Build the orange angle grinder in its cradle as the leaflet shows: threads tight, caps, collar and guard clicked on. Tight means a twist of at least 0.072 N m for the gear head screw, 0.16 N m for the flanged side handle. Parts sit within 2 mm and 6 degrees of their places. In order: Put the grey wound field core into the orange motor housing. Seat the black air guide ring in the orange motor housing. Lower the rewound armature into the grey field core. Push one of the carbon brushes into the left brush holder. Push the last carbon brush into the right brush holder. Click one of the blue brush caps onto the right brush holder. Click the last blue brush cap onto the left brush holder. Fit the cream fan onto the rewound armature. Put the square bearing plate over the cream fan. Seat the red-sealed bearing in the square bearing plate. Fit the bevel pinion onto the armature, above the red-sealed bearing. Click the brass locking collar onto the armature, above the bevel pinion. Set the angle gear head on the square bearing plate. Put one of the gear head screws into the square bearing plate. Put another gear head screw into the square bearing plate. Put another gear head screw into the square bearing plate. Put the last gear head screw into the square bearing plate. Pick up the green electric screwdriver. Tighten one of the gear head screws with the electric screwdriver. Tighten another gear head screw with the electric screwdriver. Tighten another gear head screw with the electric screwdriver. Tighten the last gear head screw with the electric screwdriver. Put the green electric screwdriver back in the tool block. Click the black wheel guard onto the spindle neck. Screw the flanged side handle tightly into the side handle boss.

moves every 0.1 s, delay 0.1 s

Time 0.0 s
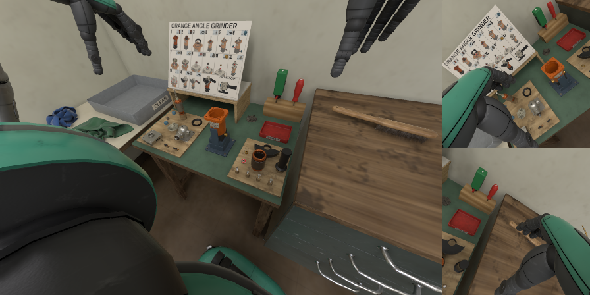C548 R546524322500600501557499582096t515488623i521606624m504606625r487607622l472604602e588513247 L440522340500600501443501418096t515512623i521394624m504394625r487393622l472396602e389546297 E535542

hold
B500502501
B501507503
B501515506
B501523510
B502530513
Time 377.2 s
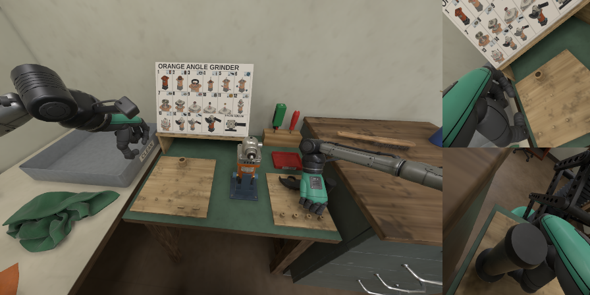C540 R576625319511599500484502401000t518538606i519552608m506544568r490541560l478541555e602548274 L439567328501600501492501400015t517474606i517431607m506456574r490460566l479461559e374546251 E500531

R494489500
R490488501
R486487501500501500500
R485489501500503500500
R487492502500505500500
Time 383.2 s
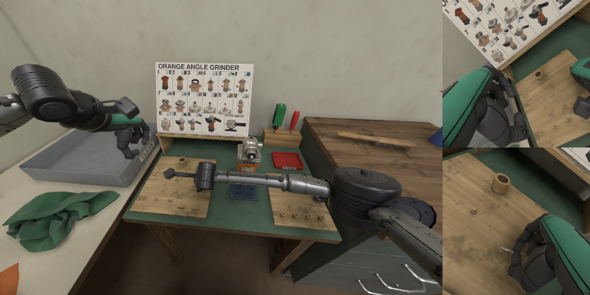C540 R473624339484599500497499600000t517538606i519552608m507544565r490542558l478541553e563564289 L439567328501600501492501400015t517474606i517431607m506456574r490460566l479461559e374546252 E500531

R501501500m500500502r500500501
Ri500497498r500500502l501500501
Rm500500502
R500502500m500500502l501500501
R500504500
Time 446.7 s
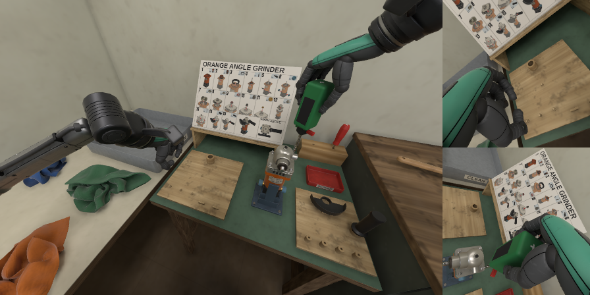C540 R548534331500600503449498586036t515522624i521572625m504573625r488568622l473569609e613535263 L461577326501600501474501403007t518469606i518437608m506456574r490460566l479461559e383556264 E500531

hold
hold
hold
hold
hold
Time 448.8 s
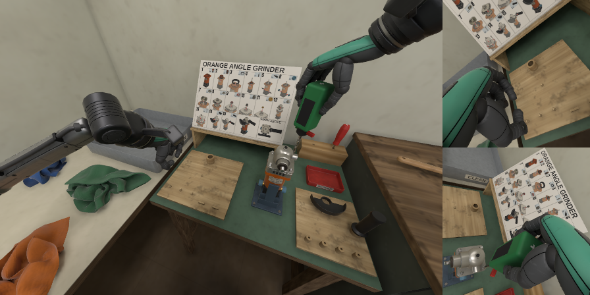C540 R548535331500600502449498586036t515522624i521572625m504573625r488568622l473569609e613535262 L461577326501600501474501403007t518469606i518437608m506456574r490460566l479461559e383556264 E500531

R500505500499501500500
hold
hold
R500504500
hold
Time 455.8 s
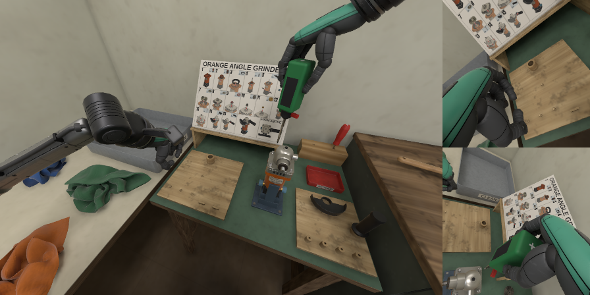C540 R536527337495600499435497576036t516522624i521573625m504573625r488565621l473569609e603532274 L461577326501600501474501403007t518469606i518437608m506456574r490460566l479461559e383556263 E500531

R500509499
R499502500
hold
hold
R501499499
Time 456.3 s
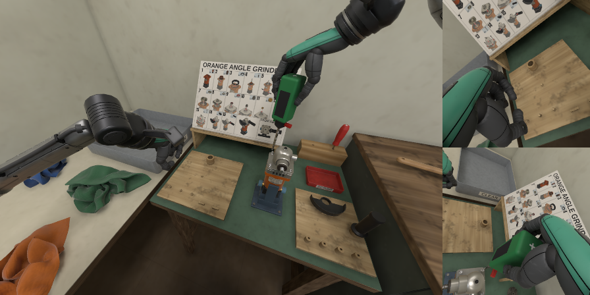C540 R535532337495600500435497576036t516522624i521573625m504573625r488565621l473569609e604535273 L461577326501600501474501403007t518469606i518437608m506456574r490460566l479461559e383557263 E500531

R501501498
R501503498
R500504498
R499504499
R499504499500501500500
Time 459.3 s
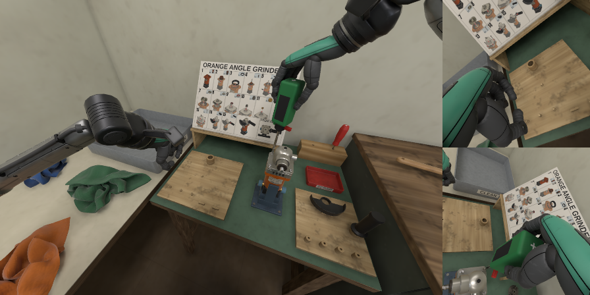C540 R536535337495600501437496578036t513523624i521573625m504574625r488567622l473569609e605536272 L461577326501600501474501403007t518469606i518437608m506456574r490460566l479461559e383557264 E500531

hold
Rr501499500
hold
R500504500499501500500
hold
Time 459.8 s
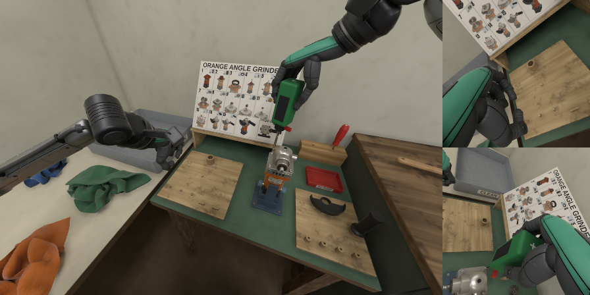C540 R536535337495600500437497578036t514522624i521573625m504574625r488567622l473569609e605536273 L461577326501600501474501403007t518469606i518437608m506456574r490460566l479461559e383557264 E500531

hold
R500505501
hold
hold
Rt505534488r500501500
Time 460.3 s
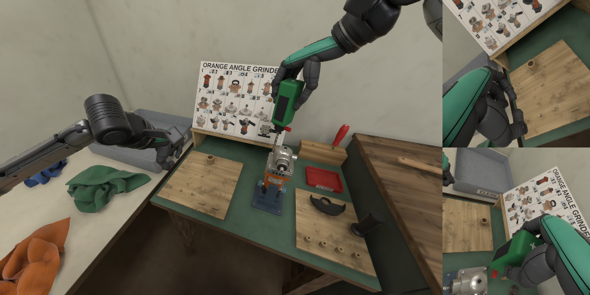C540 R535535337495600500438497579036t514522624i521573625m504574625r488566622l473569609e605536273 L461577326501600501474501403007t518469606i518437608m506456574r490460566l479461559e383557264 E500531

hold
hold
Rr501500500
hold
R501505500500501500500
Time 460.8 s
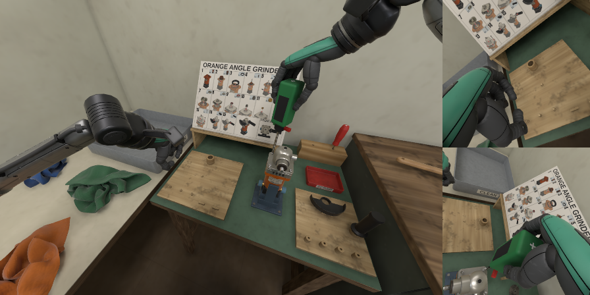C540 R535535337495600500438497579036t515522624i521573625m504574625r488566621l473569609e605536273 L461577326501600501474501403007t518469606i518437608m506456574r490460566l479461559e383557264 E500531

hold
R500504500
hold
R500505501
hold
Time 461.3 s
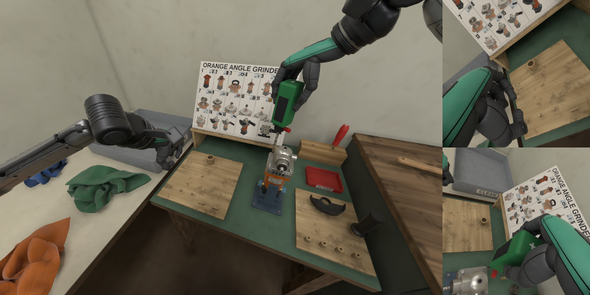C540 R535535337495600500439497579036t515522624i521573625m504573625r488566621l473569609e606536272 L461577326501600501474501403007t518469606i518437608m506456574r490460566l479461559e383557264 E500531

hold
hold
hold
R500499501500500500500
Rt508534488r500498500
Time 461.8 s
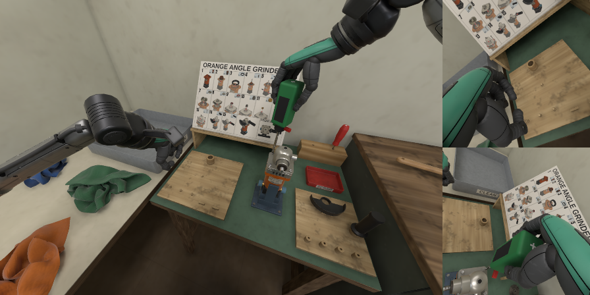C540 R535535337495600500439497579036t513522624i521572625m504574625r488567622l473569609e606536272 L461577326501600501474501403007t518469606i518437608m506456574r490460566l479461559e383557264 E500531

hold
hold
Rt511535488i498479494r501499500
hold
hold
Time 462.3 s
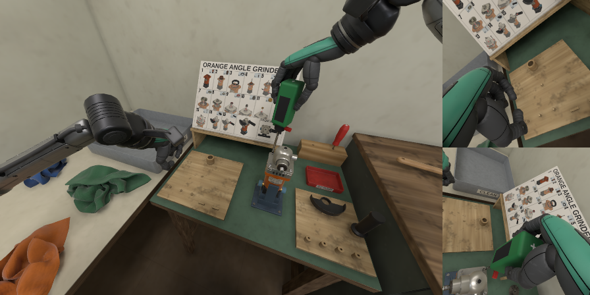C540 R535535337495600500438497578036t512522624i521572625m504574625r488567622l473569609e605536272 L461577326501600501474501403007t518469606i518437608m506456574r490460566l479461559e383556263 E500531

R500500499501493500500
R500500499501487500500
R500500500501491501500r500502500
Rr500505501
hold
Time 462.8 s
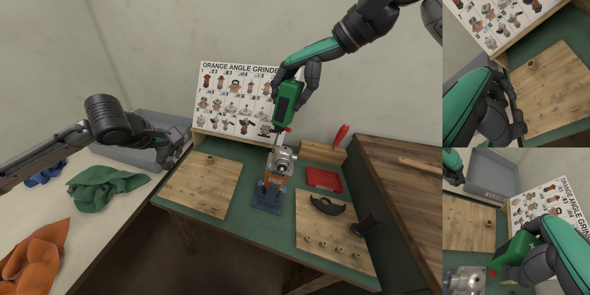C540 R535535337495600500429496570036t517522624i520573625m504573625r488565621l473569609e605537273 L461577326501600501474501403007t518469606i518437608m506456574r490460566l479461559e383557263 E500531

R500499500500500500500t504535487r500503501
hold
hold
R500500500500498500500
R500500500501496500500t503534488m501487496
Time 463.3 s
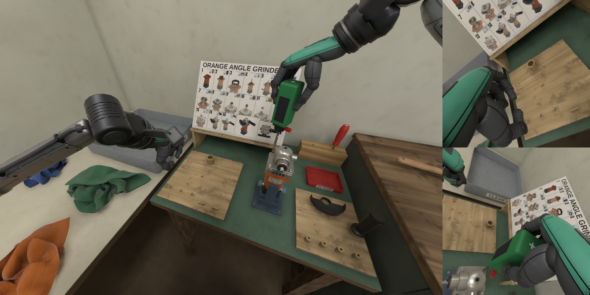C540 R535535337495600500428496570036t517522624i520573625m504573625r488566622l473569609e605537273 L461577326501600501474501403007t518469606i518437608m506456574r490460566l479461559e383557263 E500531

hold
hold
R499491499
R499481499500501500500t501534488
R498472496500502500500
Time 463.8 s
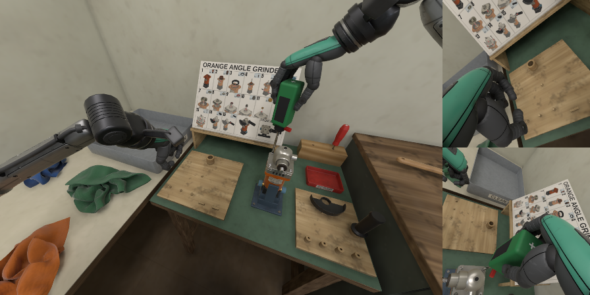C540 R535533337495600500426496567036t518522624i520573625m504573625r488566622l473569609e604536274 L461577326501600501474501403007t518469606i518437608m506456574r490460566l479461559e383556263 E500531

R497469491500504501500
R492474480500506501500
R488485470500507500500
R490505472500506500500
R493521481499505500500e513508487
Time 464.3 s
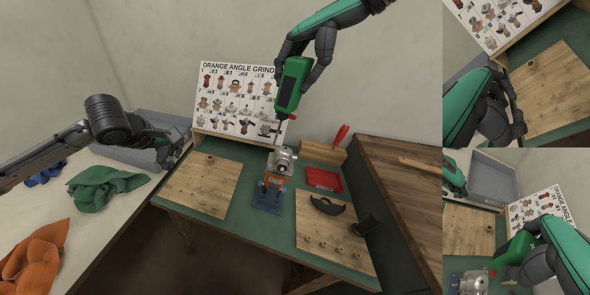C540 R532522329494600501432496573036t516522624i520573625m504573625r488566622l473569609e603531275 L461577326501600501474501403007t518469606i518437608m506456574r490460566l479461559e383557263 E500531

R496525491499503500500e511508488
R499519497
R500509499t501534488m500487495r501502500
hold
hold
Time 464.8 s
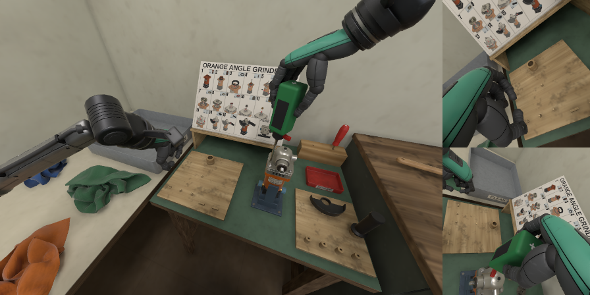C540 R530532324494600500436496576036t516522624i520573625m504573625r488566622l473569609e608535270 L461578326501600501474501403007t518469606i518437608m506456574r490460566l479461559e383557263 E500531

Ri501478493r501499500
hold
R500498500499500500500
R501498500r500501500
R501498500499500500500
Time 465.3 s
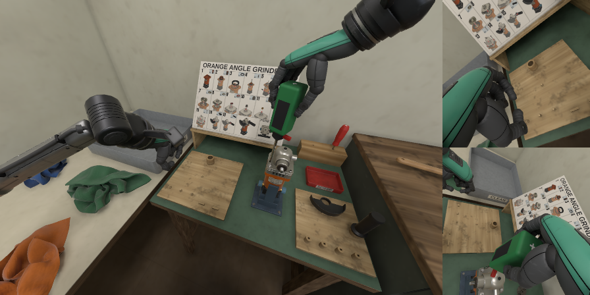C540 R530532324494600500435497576036t515522624i521572625m504573625r488566622l473569609e607535270 L461578326501600501474501403007t518469606i518437608m506456574r490460566l479461559e383557263 E500531

hold
Rr501499500
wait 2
R500499500500500499500r500501500
hold
R500499499500500499500
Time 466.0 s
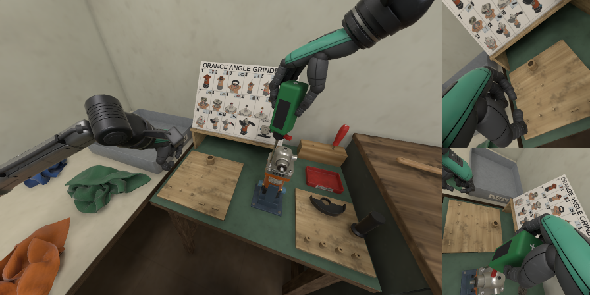C540 R531532324495600499435498576036t514522624i521572625m504573625r488567622l473569609e607535270 L461578326501600501474501403007t518469606i518437608m506456574r490460566l479461559e383557263 E500531

R500499499t503534488r501499500
hold
hold
R499500500
R499502500t504534488r500501500
R500504499500501500500
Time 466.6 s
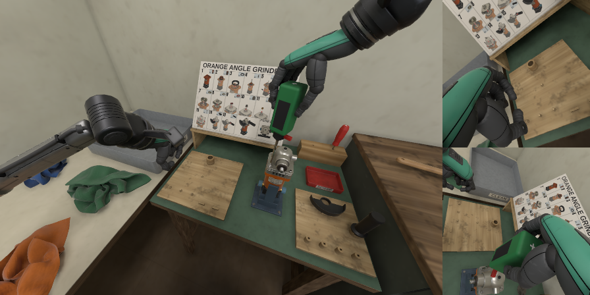C540 R531533324496600499435498576036t514522624i522572625m504573625r488567622l473569609e607535270 L461578326501600501474501403007t518469606i518437608m506456574r490460566l479461559e383557263 E500531

R500504499
R500504499r501499500
R500504499
R500505499
R500505500
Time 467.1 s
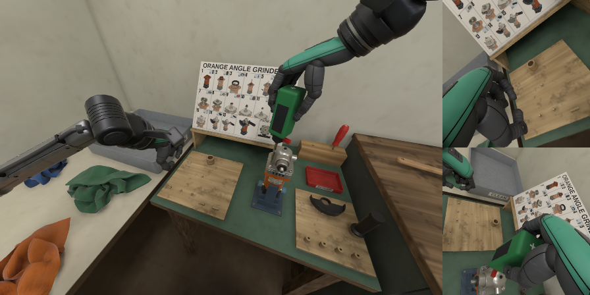C540 R531535324496600499436498577036t515522624i522572625m504573625r488566622l473569609e608536270 L461578326501600501474501403007t518469606i518437608m506456574r490460566l479461559e383557264 E500531

Rr500501500
R500504501
hold
Rr501499500
hold
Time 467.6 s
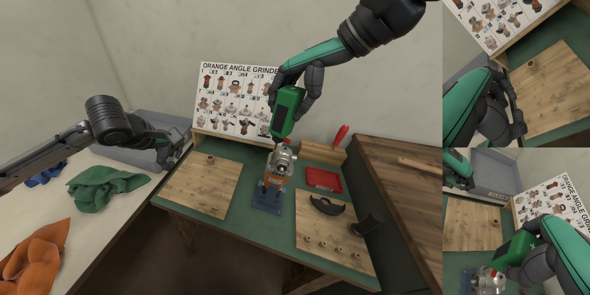C540 R531535324496600499436498577036t515522624i521572625m504573625r488567622l473569609e608536270 L461578326501600501474501403007t518469606i518437608m506456574r490460566l479461559e383557264 E500531

R500504500499501500500
hold
hold
hold
hold
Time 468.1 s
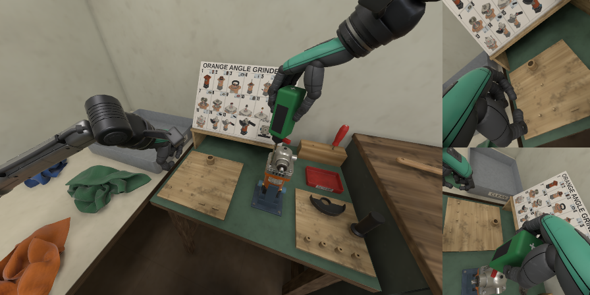C540 R530535324495600499437498578036t515522624i522572625m504573625r488566622l473569609e608536270 L461578326501600501474501403007t518469606i518437608m506456574r490460566l479461559e383557264 E500531

hold
hold
R500504500
hold
hold
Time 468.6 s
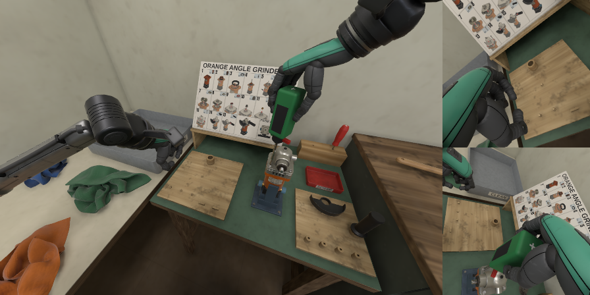C540 R530535324495600499437498578036t515522624i522572625m504573625r488566622l473569609e608536270 L461578326501600501474501403007t518469606i518437608m506456574r490460566l479461559e383557264 E500531

hold
hold
R500504501
R500504501500501500500
R500504500
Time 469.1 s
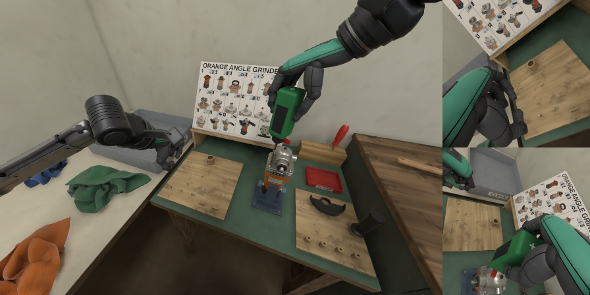C540 R530535324495600499437498578036t515522624i522572625m504573625r488566622l473569609e608536270 L461578326501600501474501403007t518469606i518437608m506456574r490460566l479461559e383557264 E500531

hold
hold
hold
hold
R500504500
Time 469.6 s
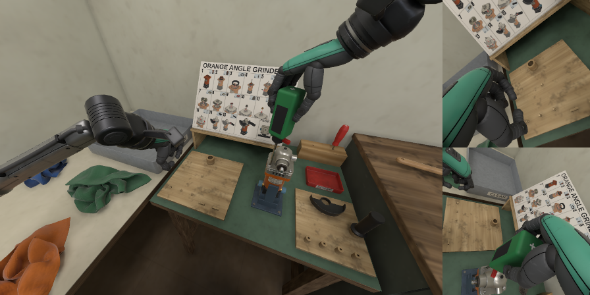C540 R530535324495600499438498578036t515522624i522572625m504573625r488566622l473569609e608536270 L461578326501600501474501403007t518469606i518437608m506456574r490460566l479461559e383557264 E500531

hold
R500504500499501499500
hold
R500504501
hold
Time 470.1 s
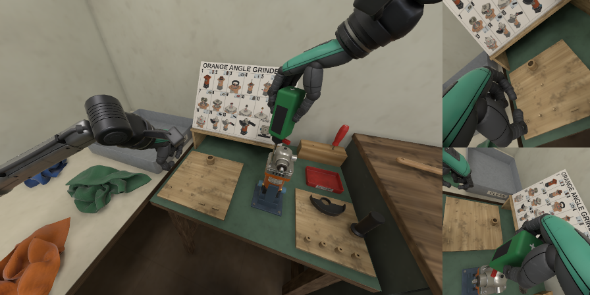C540 R530535324496600499438498579036t515522624i522572625m504573625r488566622l473569609e608536270 L461578326501600501474501403007t518469606i518437608m506456574r490460566l479461559e383557264 E500531

hold
R500505500
R500504500
hold
hold
